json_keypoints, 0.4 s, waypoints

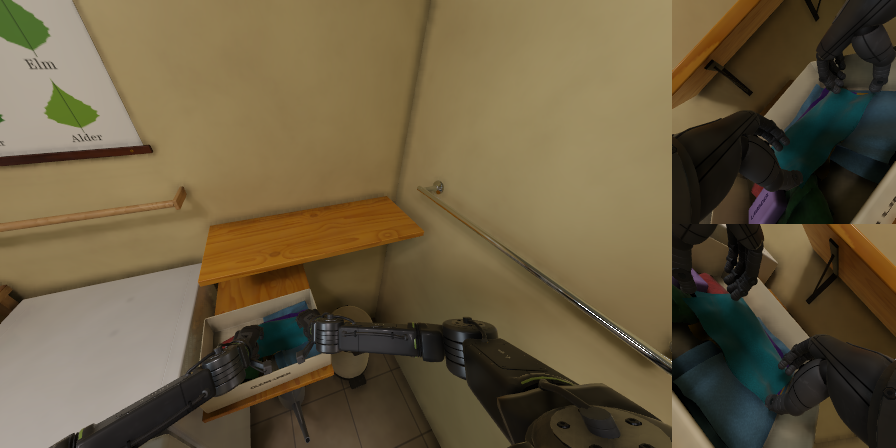R 520 -70 68, 15 4 -99, 95 26 16, 37, tips 12 15 105, 18 64 105, 3 64 105, -11 64 102, -23 66 92. L 514 70 87, 14 -4 -99, -96 25 -15, 37, tips 12 -15 105, 18 -64 105, 3 -64 105, -11 -64 102, -23 -66 92. Base. Head -20 35. Camera 136 -30 751, 76 -28 -58, -34 -94 0
{"right": {"points": [502.0, -74.7, 186.5, 493.2, -77.2, 63.5, 547.4, -62.6, 72.5], "thumb": [12.2, 14.7, 104.6], "index": [17.8, 64.0, 105.5], "middle": [3.0, 64.3, 105.4], "ring": [-10.9, 64.4, 101.9], "little": [-23.5, 66.4, 91.9]}, "left": {"points": [496.3, 74.9, 206.2, 486.5, 77.1, 83.3, 540.6, 62.7, 91.7], "thumb": [12.2, -14.9, 104.8], "index": [17.5, -64.1, 105.4], "middle": [3.4, -64.2, 105.3], "ring": [-10.9, -64.1, 102.1], "little": [-23.3, -66.4, 91.9]}, "base": [0.0, 0.0, 0.000], "head": [-0.350, 0.619]}

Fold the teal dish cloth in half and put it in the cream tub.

{"right": {"points": [500.6, -79.2, 239.5, 484.0, -83.7, 115.8, 549.9, -66.0, 125.6], "thumb": [12.6, 9.0, 104.6], "index": [17.8, 68.8, 105.5], "middle": [2.9, 69.0, 105.4], "ring": [-10.9, 69.2, 101.9], "little": [-23.5, 70.5, 91.9]}, "left": {"points": [495.0, 80.5, 248.6, 477.5, 84.9, 125.1, 543.2, 67.4, 134.2], "thumb": [12.6, -9.2, 104.8], "index": [17.6, -69.4, 105.4], "middle": [3.4, -69.5, 105.3], "ring": [-11.0, -70.1, 102.1], "little": [-23.3, -71.1, 91.9]}, "base": [-0.5, -0.1, 0.000]}
